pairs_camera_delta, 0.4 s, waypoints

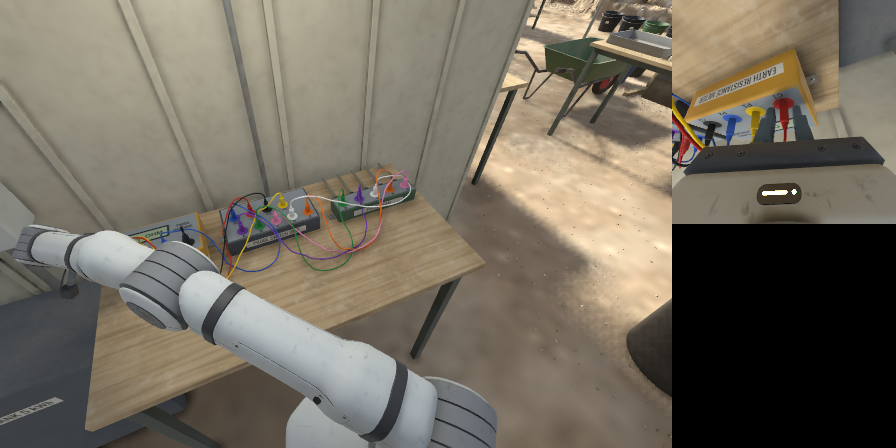R -561 87 788, -4 20 98, -100 5 -6, 24. Base. Camera 732, 0 -69 -72

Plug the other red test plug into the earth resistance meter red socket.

position x=+26 y=-8 z=-143 | base forward=+0 left=+0 turn_left=+0.0
